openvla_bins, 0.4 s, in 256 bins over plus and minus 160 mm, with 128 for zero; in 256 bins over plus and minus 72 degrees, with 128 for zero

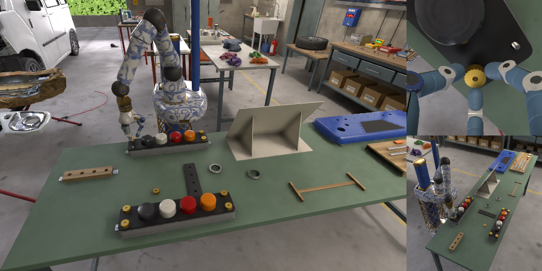R -351 5 1088, 4 83 55, -84 33 -43, 27, tips 0 -20 146, 19 11 147, -18 12 146. Base. Camera 700, 1 -82 -57

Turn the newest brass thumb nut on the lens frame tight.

128 128 129 125 59 82 51 128 126 129 128 128 128 127 127 129 128 128 128
